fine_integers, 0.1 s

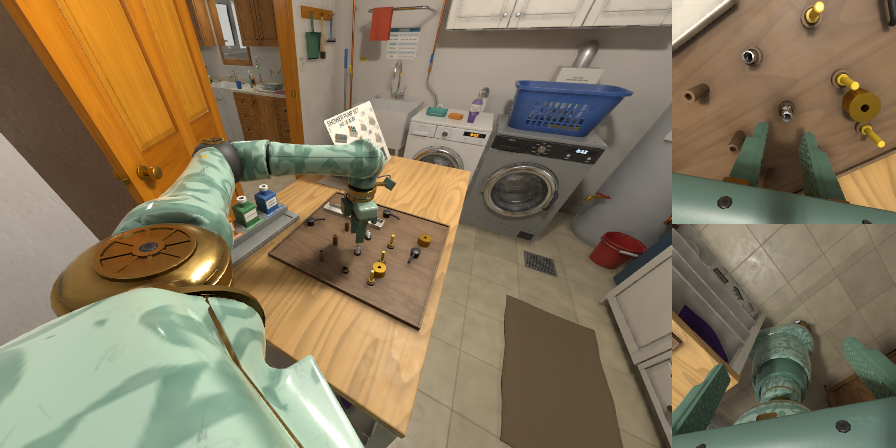R 432 -115 260, 0 0 -100, 0 -100 0, 110. L 438 410 84, -1 1 -100, -34 -94 0, 31. Base. Head 55 39. Camera 129 70 490, 44 63 -63, 82 -57 0
43238,-11508,26011,31400,10,22,11000,43766,41008,8434,-30889,5346,159,3129,0,0,0,9589,6833

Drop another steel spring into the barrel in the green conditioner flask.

43215,-11481,26028,31405,9,23,11000,44325,40537,6479,-30883,5350,45,3129,0,12,-1,9586,6833
